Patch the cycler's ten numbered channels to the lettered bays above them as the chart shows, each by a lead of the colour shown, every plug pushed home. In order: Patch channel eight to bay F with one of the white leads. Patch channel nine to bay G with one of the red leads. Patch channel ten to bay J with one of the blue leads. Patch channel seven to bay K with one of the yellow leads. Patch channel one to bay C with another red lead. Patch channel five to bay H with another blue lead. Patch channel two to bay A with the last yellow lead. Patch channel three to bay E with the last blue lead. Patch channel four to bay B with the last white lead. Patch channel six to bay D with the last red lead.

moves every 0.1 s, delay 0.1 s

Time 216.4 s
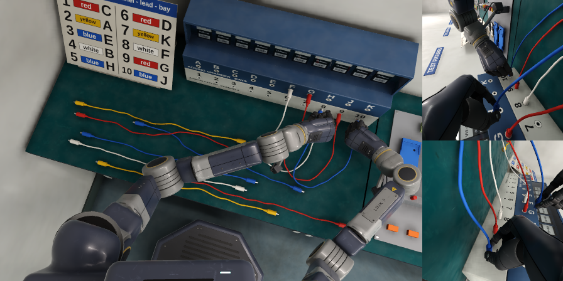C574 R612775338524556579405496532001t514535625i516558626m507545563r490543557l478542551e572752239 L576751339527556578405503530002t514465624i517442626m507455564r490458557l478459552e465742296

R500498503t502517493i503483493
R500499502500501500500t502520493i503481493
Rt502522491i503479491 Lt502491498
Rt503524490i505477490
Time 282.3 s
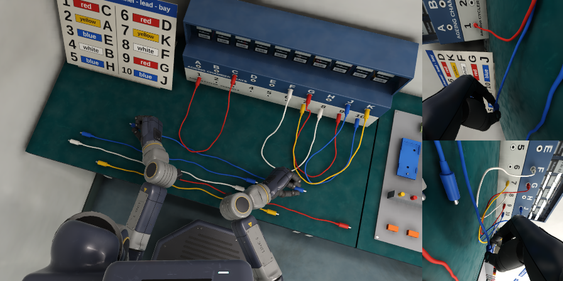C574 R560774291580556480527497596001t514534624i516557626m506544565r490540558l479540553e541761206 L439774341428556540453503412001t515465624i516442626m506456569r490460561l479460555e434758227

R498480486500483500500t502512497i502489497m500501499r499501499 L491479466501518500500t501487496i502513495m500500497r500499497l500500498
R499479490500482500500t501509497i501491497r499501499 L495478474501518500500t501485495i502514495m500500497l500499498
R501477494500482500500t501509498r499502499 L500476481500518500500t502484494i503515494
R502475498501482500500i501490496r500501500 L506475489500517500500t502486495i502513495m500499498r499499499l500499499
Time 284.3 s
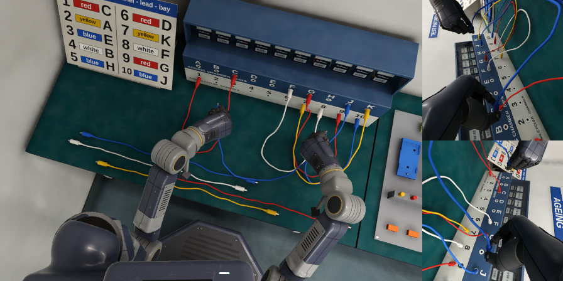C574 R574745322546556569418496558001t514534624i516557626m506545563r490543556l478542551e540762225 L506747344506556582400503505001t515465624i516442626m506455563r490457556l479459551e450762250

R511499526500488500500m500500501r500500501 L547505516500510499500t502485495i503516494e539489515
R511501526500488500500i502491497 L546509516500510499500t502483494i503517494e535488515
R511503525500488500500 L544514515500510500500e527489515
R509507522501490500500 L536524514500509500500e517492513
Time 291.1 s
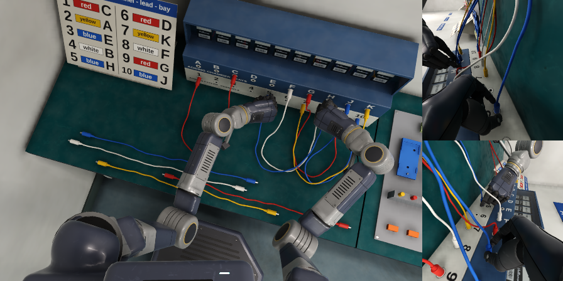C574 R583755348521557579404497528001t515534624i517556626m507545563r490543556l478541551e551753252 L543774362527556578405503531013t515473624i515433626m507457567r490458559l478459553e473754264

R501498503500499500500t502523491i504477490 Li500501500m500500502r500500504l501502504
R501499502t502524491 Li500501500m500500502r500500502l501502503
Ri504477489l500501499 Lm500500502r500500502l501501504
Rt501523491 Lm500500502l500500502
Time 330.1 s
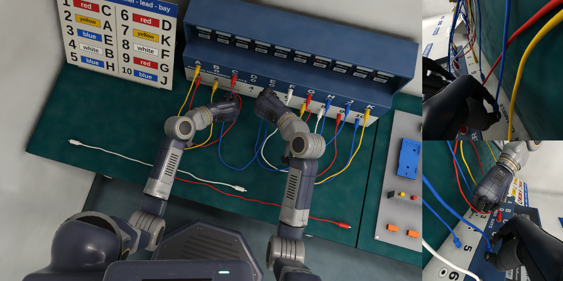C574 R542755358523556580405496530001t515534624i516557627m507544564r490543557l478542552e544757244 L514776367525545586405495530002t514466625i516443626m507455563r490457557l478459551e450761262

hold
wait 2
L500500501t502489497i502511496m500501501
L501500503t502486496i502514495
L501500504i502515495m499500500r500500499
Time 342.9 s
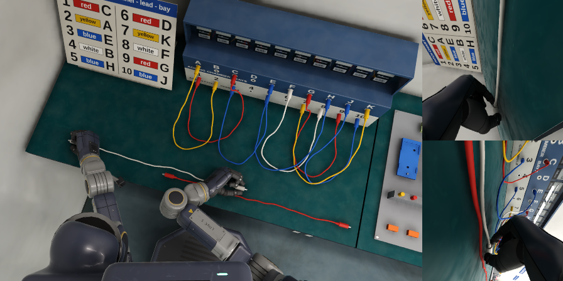C574 R519785295579556475532496595004t513532625i515560626m506543574r490540566l479539560e528760231 L389785334421556526471503404008t514470624i515438626m506456574r490460566l478461560e442757223

Rt502503499i501495498 L501502499500500500500t501496500i501507499
R503502498499500500500t502508497i502491496m500500499r500500499l500500499 Lt501496500i501507499
Rt502512496i502487495m500500497r500500497l501500497 Lt501500500i501507499
Rt502513496i502486495 Lt502496499i501506498l501500499
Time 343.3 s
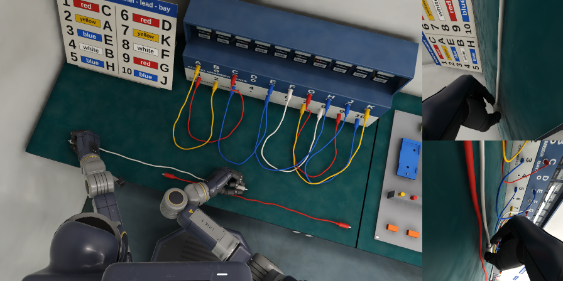C574 R519785295579556476532496595002t514534625i516558626m506543574r490540566l478539560e528760231 L389785335421556526471504404003t514467625i516441626m506456574r490460566l478461560e442757223

Rt502512496m500500497r500500497 Lt502492497i502510496m500500498r500500498l501500498
Rm500500497r500500497l501500497 Lt502488496i502513495m500500497r500500497l501500497
Rt502509498i502490497r500500498l500500498
R501501498t500503499i500496499m500500501r500500501l500500501 Lm500500497r500500497l501500497
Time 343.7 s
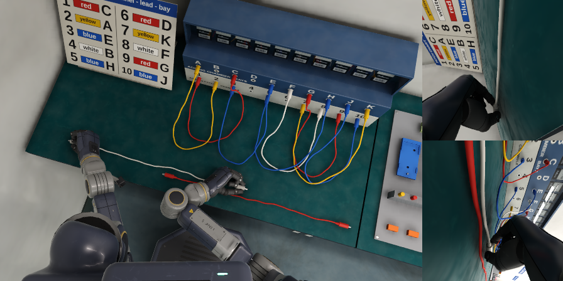C574 R519785295579556476532496595001t514535624i516558626m507544570r491540562l479539556e528760231 L389785335421555526471504404002t514466624i516442626m506456572r490460565l479461558e442757223

R501500498t500499500i500501500 Lm500500497r500500497
R502499498t500498500i500502500 Lm500500497l501500498
R501498499t500497500i500503500 Lm500500497r500500497l500500498
R498497500t500496500i499504500
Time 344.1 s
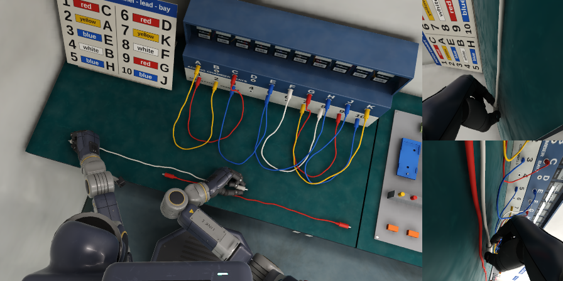C574 R519785295579556475532497595003t514533625i516559626m507544571r491540563l479539557e529760231 L389785335421555526471504404001t514465624i516442626m506456569r491460561l480461555e442757223

R495498500t500496500i499505500m500500501r500500501l500500501 Lm500500497r500500497l500500498
R496499500t501498500i500503499m500500502r500500502l500500502
Rt501500500
Rm500500502 Lm500500497r499499499l500499499
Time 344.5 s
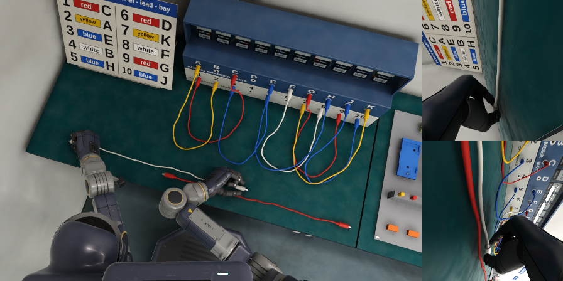C574 R518784295579556475532497595009t514529625i515564626m507544572r491540564l479539558e528760232 L389785335421555526471504404001t514465624i516442626m506455566r491460558l479461553e442757223

R500500499r499500501l500500501
Rt501505500i500497500
R500501499t500506500i500496500 Lr500499499l500499499
R500503499
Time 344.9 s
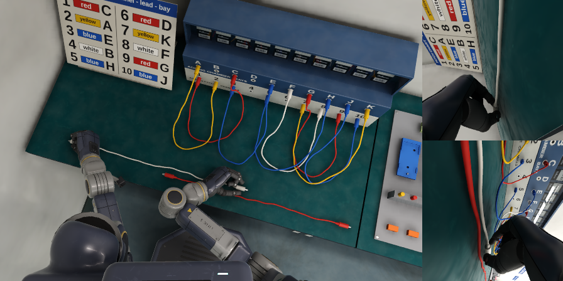C574 R518784295579556475532497595008t515531625i516563625m507544574r490540566l479539559e528760232 L389785335421555526471504404001t514465624i516442626m506455563r490460557l479460552e442757223

R500503499t500505500i500496500
R500502499t501500500i500498500 Lr500498499l500499499
R501502499t502504499i501496499
Rt502509497i501492497m500500497r500501498l500500498
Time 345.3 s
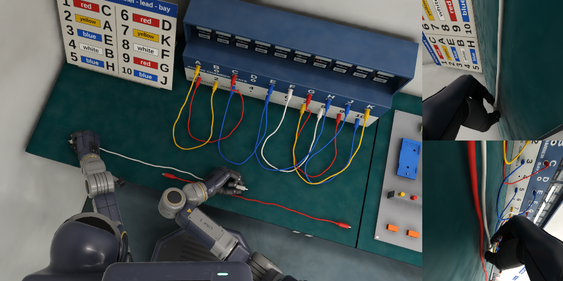C574 R518785295579556475532497595002t514535625i515561626m507544574r490540566l479539560e527760232 L389785335421556526471504404001t514465624i516442626m506455563r490459556l478459551e442757223

Rt503512496i502489496r500500497l501500497
Rm500500497
Rm500500497r500500497l501501497
Ri502488496m500500497r500500497
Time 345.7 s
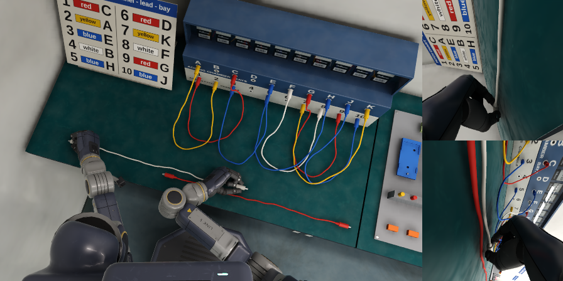C574 R518785295579556475532496595000t514537624i516560625m507544572r490540563l479539557e528760232 L389785335421555526471504404001t514465624i516442626m506455563r490457556l478458551e442757223

Rm500500497l501500498
Rm500500497r500501497l500500498
R500501499t502512496i502487495m500500497l500500498 L500500498t502489497i503515495
R500495500500498500500t503513496i503485495m500500497r500501497l500500498 L503494498499502500500t502487496i503517494
R499487501500496500500t503514495i503484494m500500497l500501498 L506486499499504500500i503517493
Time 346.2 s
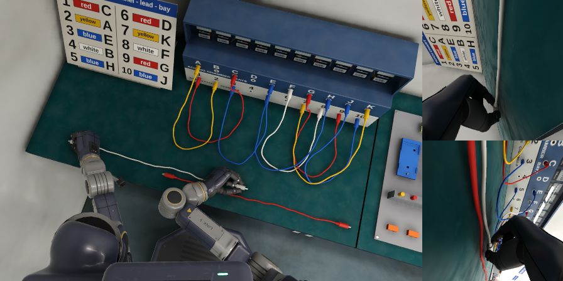C574 R518785295579556475532496595000t514537624i516560625m507544567r490541559l479540553e527760232 L389785335421556526471504404001t514465624i516443626m506455563r490457556l478458551e442757223

R499478504500493500500t502512496i502487496m500500497r500501498 L512478501500507500500t501490497i501511496m500499499
R500474507500490500500t501507498i500492498 L520474502500510500500t501493498i501507497m500499500
R501473511500486500500t501506498i500493498m500501499r500501499l500501499 L528472504500514500500i501507498l500500501
R502473515500483500500i501493498r500501500 L534472506500516500500m500501501r500500501
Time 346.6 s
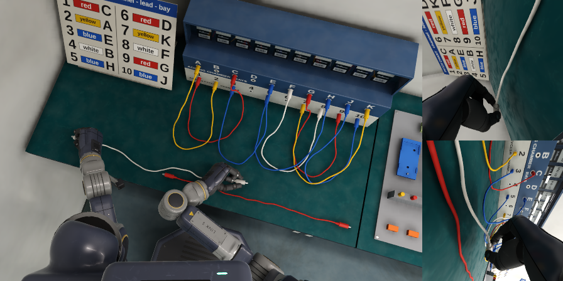C574 R517775299582556486519497598000t515537624i516560625m507544563r490542557l478541552e529760232 L396775336425556536459503409002t514466624i516443626m506455563r490457556l478458551e438755220

R502474517500482500500i501492497 L537474507500517500500m500501501
R503476517500482500500i501493498 L539476507501518500500
R503478517501482500500t501508498i501492498 L539477508501518500500
R504480517501482500500t502510497i502490497r500501499 L539479509500518500500
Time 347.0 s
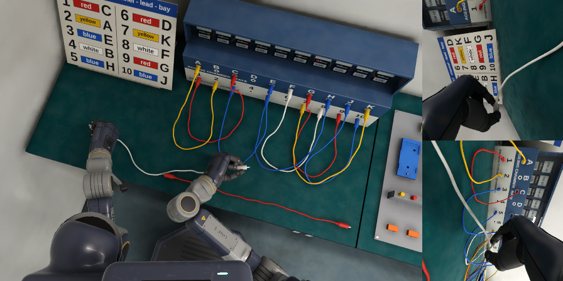C574 R518764307582556508492497600001t515536624i516560625m507545563r490542557l478542551e533761229 L413764339437556554436503423002t514466624i516443626m506456564r490457557l478458551e431754218

R504482517500482500500t502511497i502488496 L540480509500518499500t501494498
R505485516500482500500t501513496i502487495 L540482510500518499500
R505487515500482500500t501514495i502486494 L540484511500518500500
R506489513501482500500t502515495i503485495 L541485511500518500500t501491498i502509497
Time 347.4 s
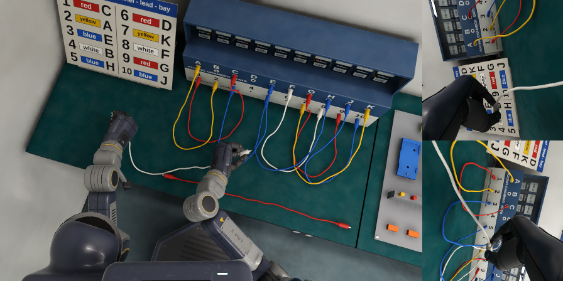C574 R520757316577556530465497594001t515536624i516559625m507545563r490543556l478542551e536762226 L431756344454556569418503443002t514466624i516443626m506456564r490457557l478458551e427756224

R506492512501482501500m500500499 L542486512500518500500t501489497i502511496
R506496511500481501500t502515495 L542488513500518500500t501488497i502512496m500499499r499500499
R506499509500481500500t502513496i501487495 L543489514500518500500t502486496i502514495
R506501508501482500500t502515495i501485494 L544491514500518500500t502485495i502515494
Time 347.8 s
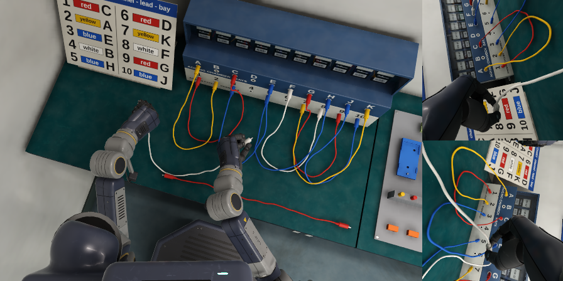C574 R522754322565556550441497580000t515537624i517559626m507545562r490543556l478542551e540762221 L450751350475556579405503468002t514466624i516443626m506455563r490457557l478458551e433760237

R506504507501482500500 L545493515500518499500t502485495i502516494l501500499
R507508505500482500500 L545495516500518499500
R507511505500482500500 L545497517500518500500
R507512506500482500500 L545498518500518500500
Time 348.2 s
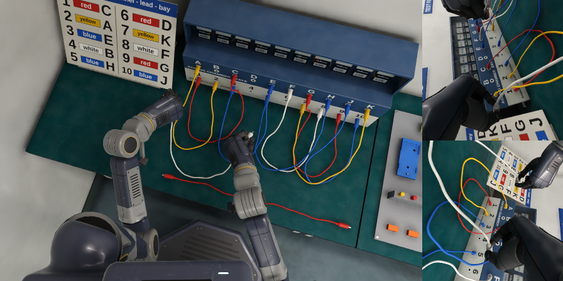C574 R524757326550556566421497562000t515536624i516559625m507545562r490543556l478542551e542762214 L471748357497556583400503495002t514466624i516443626m506455563r489457556l478458551e447762252

R507514508500482500500 L545499519500518500500t502487496i503514495e530491533
R508516512500482500500 L545500519500517500500t502485495i503515494e528489532
R509517520500484501500t502513496i502488496 L541502517500515499500i503516494e521489527
R508518528501487501500t502511496i502490496 L533505515500513499500e515489522
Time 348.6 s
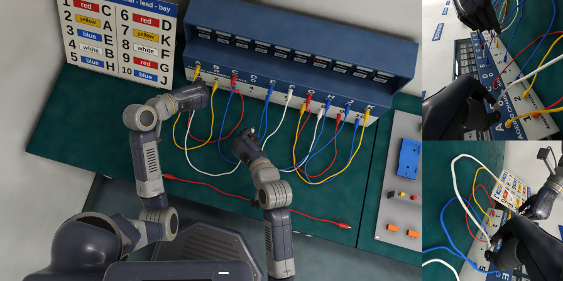C574 R528764332531556577408497539001t515536624i516559625m507545562r490543556l478542551e541762212 L492748365519556581402503521002t514466624i517444626m506455563r489457556l478458551e460758267

R506517538501492500500t501507498i501494498 L520509511500508500500t502487496i501513495
R503516544m500500501 L507510507t502492498i501509497
R499513543500499500500i501493498 L501509504t502493498i501507497r500499500
R496511538t501509497i501491497 L501507503l500500501
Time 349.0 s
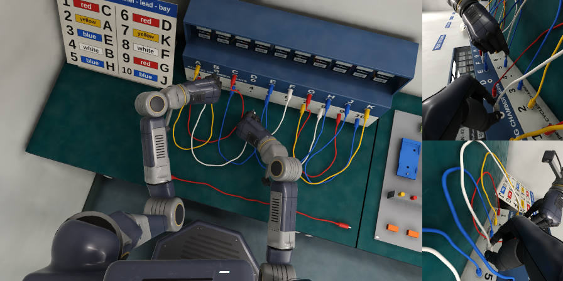C574 R530772349523556580405496530001t515536624i516559625m507545563r490543556l478542551e538762227 L500752370527556578405503530002t514466624i516443626m506455563r489457556l478458551e464755273

R495508531t501511497i501489497e493493530 L501505502m500501501r500500501
R495504523t502512496i502488496 L501503502
R495501512t502514495i502487495
R498500503t502513496i502488496
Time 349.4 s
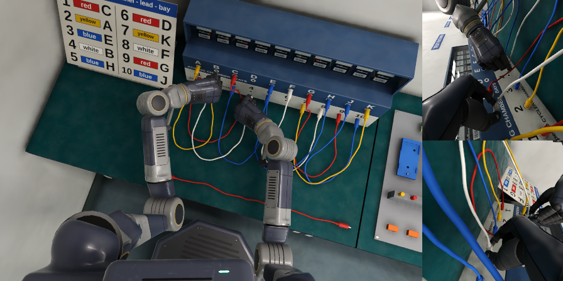C574 R529775362523556580405496530001t515536624i516559625m507545563r490543556l478542551e536759240 L501755371527556578405503530002t515466624i517443625m506455564r490457557l478458552e464755273

Rt501508498i501493498m499500499
Rm499500500
Ri501493498m500500501r500500501
Rl501500501
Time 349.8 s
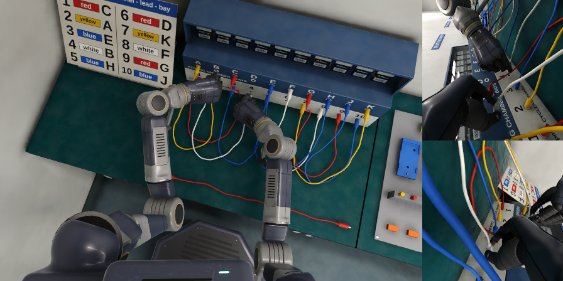C574 R529775362523556580405496530001t515536624i516560625m506545563r490543556l478542551e536758241 L501755371527556578405503530002t515466624i517443625m506456564r490457557l478458552e464755273

L499500499
hold
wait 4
L500500502t502491497i501509497
L501501504t502490497i501510497
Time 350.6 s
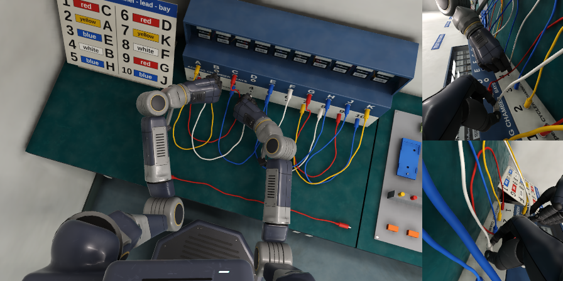C574 R529775362523556580405496530001t515536624i516560625m507545564r490543557l479542552e536759241 L500755371527556578405503530002t515466624i517443625m506456564r490457557l478458552e464755273

L501500504t502489497r500500499
L501500503m500499499
L501499502l500500499
L501499501499499500500
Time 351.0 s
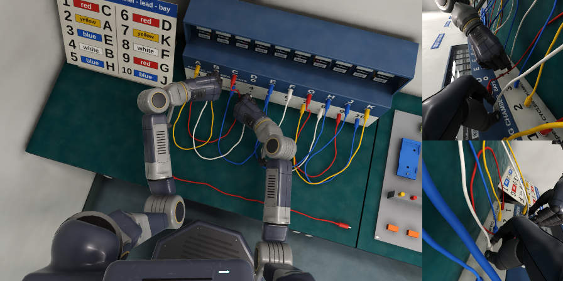C574 R529775362523556580405496530001t515536624i516560625m507545564r490543557l479542552e536759241 L501755373527556578405504530002t515466624i516443626m506455564r490457557l478458552e465754274

L500498502t501490497i502511496r500499499
L501498502499499500500
L501499502499499501500t501489497i502512496
L501499502499499501500t501487496i502514495
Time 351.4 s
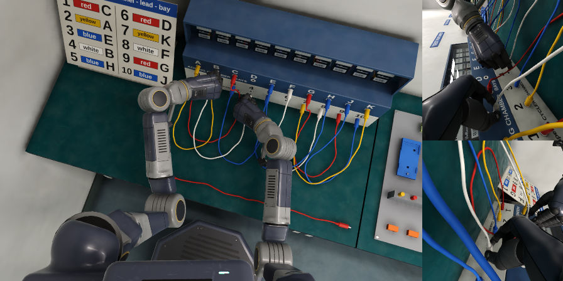C574 R529775362523556580405496530001t515536624i516560625m507545564r490543557l479542552e536759241 L501755374526557578404504529002t515465624i516443626m506455563r490457556l478458551e465754275

L500499502t501484495i502516494
Lt502482494i503518493
Lt502480492i504520491
Lt502478491i504522490
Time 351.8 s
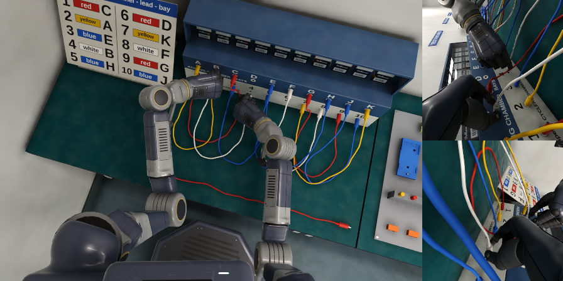C574 R529775362523556580405496530001t515536624i516560625m507545564r490543557l479542552e536758241 L501755374525559577404503528001t515465624i516443626m506455563r490457556l478458551e466754276

hold
Lt502478491i504523490
L500499502t503470486i506531484
L500499503t504469485i506532483
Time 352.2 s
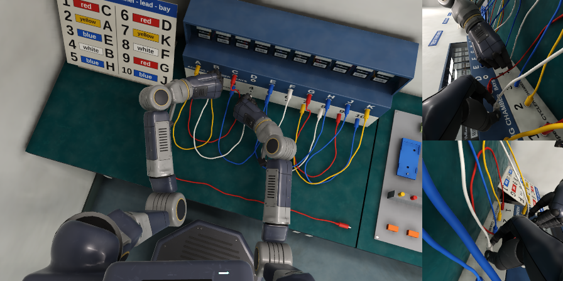C574 R529775362523556580405496530001t515536624i516560625m507545564r490543557l479542552e536758241 L501755374525559577404503528001t515465624i517443625m506455563r490457556l478458551e466753276

L500499503
L499499505
L499499506
L499499507
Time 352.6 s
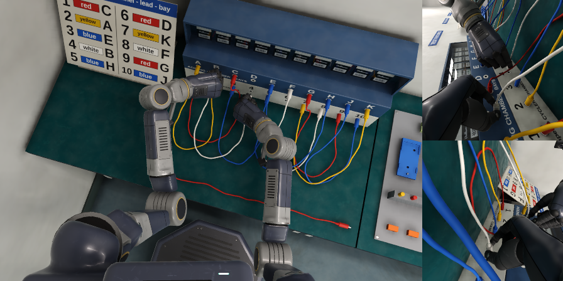C574 R529775362523556580405496530001t515536624i516560625m507545564r490543557l479542552e536758241 L501755375525559577404503529000t515464623i516443626m506455563r490457556l478458551e466753277

L499499509
L499499510
L499499510
hold
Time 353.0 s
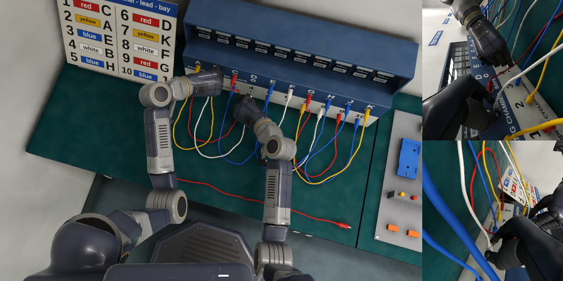C574 R529775362523556580405496530001t515536624i516560625m507545564r490543557l479542552e536758241 L502755376525559577404503529000t516464623i516443626m506455563r490457556l478458551e467752278

hold
L498499503t502470486
L498499502
hold
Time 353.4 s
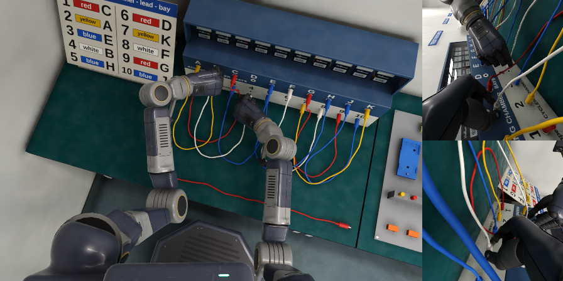C574 R529775362523556580405496530001t515536624i516560625m507545564r490543557l479542552e536758241 L502755376525559577404503529000t516464623i516443626m506455563r490457556l478458551e467752278

hold
R499500501 L499499502t502473488i506530484
R499501504t501510497i501490497 L499499501t501487496i503514495
R500501505i502490497r499500499 L500499500t500501500i500499500
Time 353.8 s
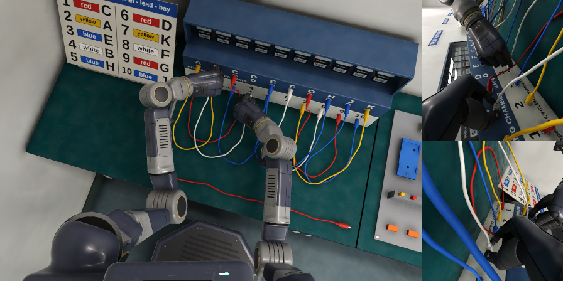C574 R529775363523556580405496530001t515536624i516560625m507545564r490543557l479542552e536758241 L502755376525559577404503529000t515464624i516443626m506455563r490457556l478458551e466753278

R500500504t502511497i502489497m500500499l500500499 Lt500501500i499498500
R500499502 L500499499500500500500t500502500i499497500
R501498501499500500500 L500499498t500503500i499497500
R501498502t501512496 L500498497t500508500i499493499m500500502r500501502l500501501
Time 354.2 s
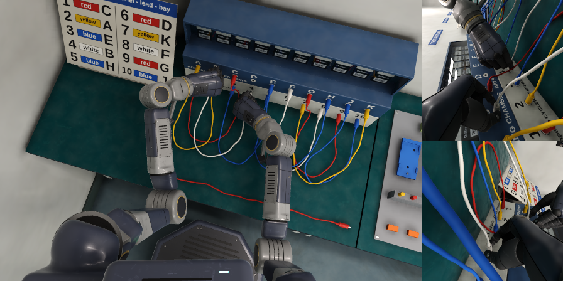C574 R529775365523556579405497530001t515537625i516559626m507545563r490543556l478542551e536758243 L502755376525559577404503528004t515467624i516440626m506455563r490457556l478458551e466753277

R501499502t501513496i502488496 Lt500506500m500502507r500502506l501502505
R502499502t501515495i502485495 L499499498m500501504r500502504l501501504
R502498503499500500500t501517494i502483494 L499499498m500501507r500503504l501502504
Rt501519493i503481493 Lm500499504r500502504l501501504
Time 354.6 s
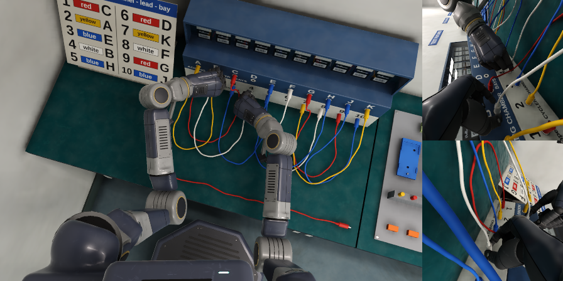C574 R529775365522557579405497529000t516537624i516559626m507545563r490543556l478542551e536757244 L501754375525559577404503528013t515473624i515433625m507456568r490459560l478460555e466753277

Rt502521491i504479491 Ll501501504
Rt502524490i504477490 Lm500500502l500499503
Lm500500502r500500502l500500502
L500499499
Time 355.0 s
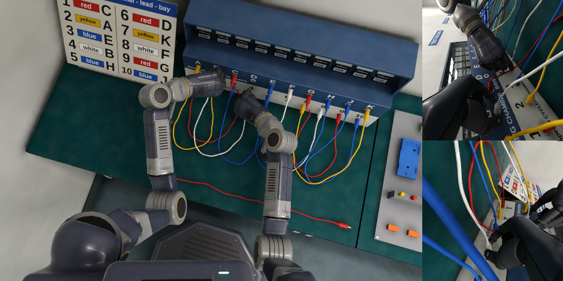C574 R529775366522558578405497530000t516538624i519559626m507545563r490543556l478542551e536757245 L501754375525559577404503528014t515473624i515433625m507456572r490461564l479461559e466753277

Lm500500502r500499501
Rt503526489i503474488 Lr500499501
Rt504532484i504468483
R501499502t504533484
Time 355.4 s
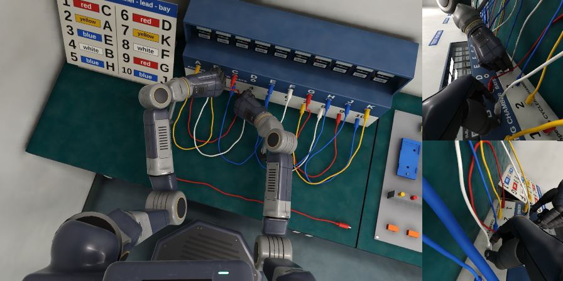C574 R529775365522558578404497529000t516538624i516559626m507545563r490543556l478542551e536757245 L501754375525559577404503528013t515473624i515433625m507456574r490460566l478461560e466753277

R502499504
R503499505i506468483
R504498506
R504498507
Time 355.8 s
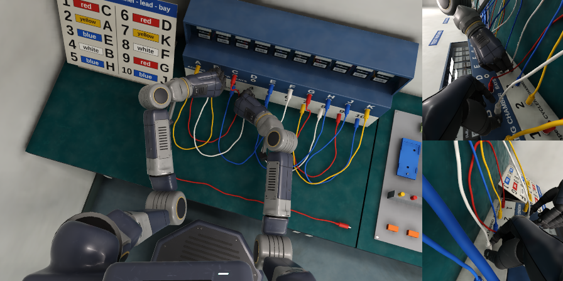C574 R529775366522558578404497529000t517538624i516559625m507545563r490543556l478542551e536757246 L501754375525559577404503528013t515473624i515433625m507456574r490460566l478461560e466753277

R505498507
R506498508
R507498509
hold
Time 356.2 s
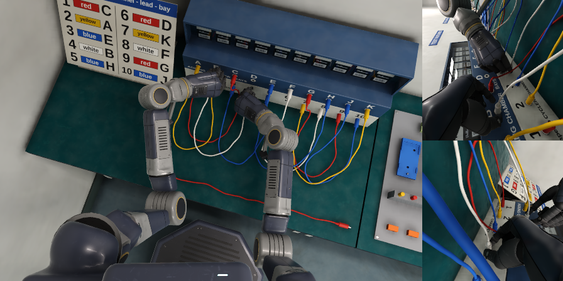C574 R530774367522558578404497529000t518538624i516559625m507545563r490543556l478542551e536756247 L501754375525559577404503528013t515473624i515433625m507456574r490460566l478461560e466753277

R504499503
R503500502
R503500501
R503499501501501500500
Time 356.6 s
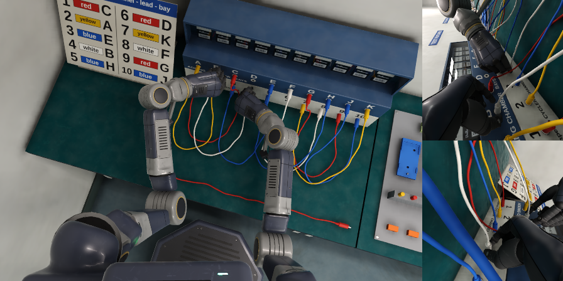C574 R530775367522558578404497529000t518538624i516558625m507545563r490543556l478542551e536756247 L501754375525559577404503528013t515473624i515433625m507456574r490460566l478461560e466753277

R503499502
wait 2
R502499501t500525488i504475488m500500502r500499501l500500501
R500499499t498507496i501492496m500498504r501498503l501498503
R500499498t498492500i499505500m499499509r500498508l501498507 L500499498
